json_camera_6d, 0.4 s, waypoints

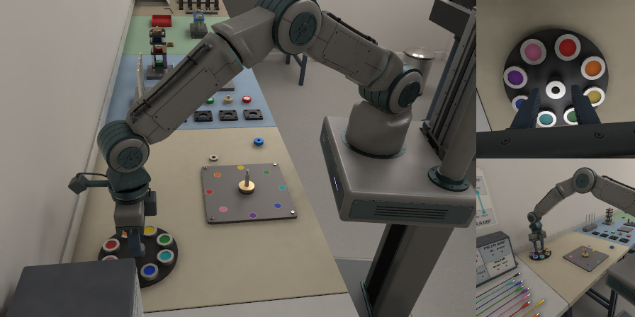R -200 162 778, -5 82 58, -14 -58 80, 40. Base. Camera 1490, 5 -81 -58
{"arm": {"position": [-0.200, 0.162, 0.778], "rotation": [-0.988, 0.043, -0.145, -0.143, -0.576, 0.805], "gripper": 0.040}, "base": [0.000, 0.000, 0.000]}

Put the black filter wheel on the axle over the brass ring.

{"arm": {"position": [-0.202, 0.180, 0.790], "rotation": [-0.989, 0.043, -0.145, -0.143, -0.576, 0.805], "gripper": 0.040}, "base": [0.000, 0.000, 0.000]}
